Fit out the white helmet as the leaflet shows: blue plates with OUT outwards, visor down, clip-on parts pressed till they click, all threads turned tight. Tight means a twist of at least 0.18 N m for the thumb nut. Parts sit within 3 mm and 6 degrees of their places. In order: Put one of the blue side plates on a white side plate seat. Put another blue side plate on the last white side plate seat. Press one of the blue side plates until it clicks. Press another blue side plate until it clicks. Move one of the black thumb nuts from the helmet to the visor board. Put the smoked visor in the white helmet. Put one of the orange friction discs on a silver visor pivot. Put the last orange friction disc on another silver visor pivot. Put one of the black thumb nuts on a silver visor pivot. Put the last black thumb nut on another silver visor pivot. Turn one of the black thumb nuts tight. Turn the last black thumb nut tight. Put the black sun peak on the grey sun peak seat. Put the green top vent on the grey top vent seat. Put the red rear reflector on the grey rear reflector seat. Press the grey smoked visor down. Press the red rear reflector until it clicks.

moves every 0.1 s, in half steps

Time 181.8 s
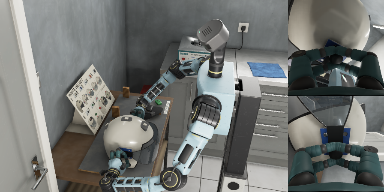C531 R490764608480500402495400501000t519496608i519503607m481504607r481496607e555710670 L476764545522501597456411511000t519505608i519493608m481495608r481507608e532734475

R502500501483500417500 L501498498519500575500
R502500501482500415500 L501498498520500580500
R502500501483500419500 L501500498519500575500
R502500501486500439500 L501500496514500556500t500495497
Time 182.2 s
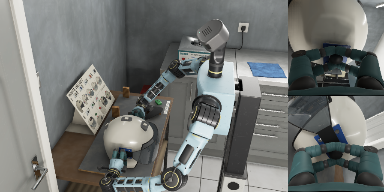C531 R490764608479500402452413510000t519496608i519503607m481504608r481496607e554709670 L476764545522500598496400501000t519504608i519493608m481496608r481507608e533736476

hold
Lr500491494
hold
hold
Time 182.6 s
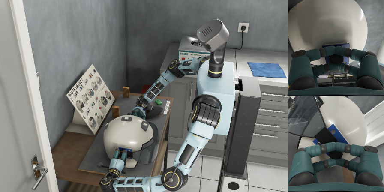C531 R490764608479500402440421513000t519496608i519503607m481504608r481496607e553709670 L476764545522501598510400498000t519504608i519493608m481497607r481505607e534736476

L501498498i500510493
R502498501498498489500e491494497 L501498498503502514500m500506495
R502498501495498473500 L501498498509502533500
R502498501491500456500 L501498498512502554500
R502500501490500447500 L501498498516500566500t500495496
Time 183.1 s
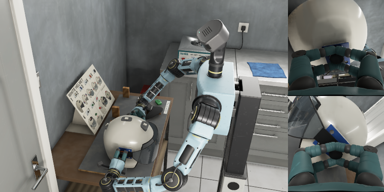C531 R490764608480500402432428514000t519495608i519503607m481504608r481496607e552708670 L476764545522501598523403495000t519504608i519493608m481498607r481506607e534736477

R503498499489500454500 L501498498517500570500
R503500499493500468500 L503498499518502573500
Rt500506496m500492494 L503498499516502561500e502508513
L503498499510500542500r500492495
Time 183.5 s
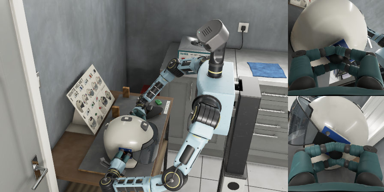C531 R490764608480500402419443517000t519495608i519502607m481505608r481497607e552707670 L476764545522501597556418488000t519503608i519493609m481499607r481506608e534737478

L503498499505500521500
Li500510493
Rr500505496
hold
Rt500505497i500496497m500494496r500504497
R503498499501500503500t500502499i500499499m500498499r500501499 L503498499500500500500t500500498i500505495m500499498r500497497
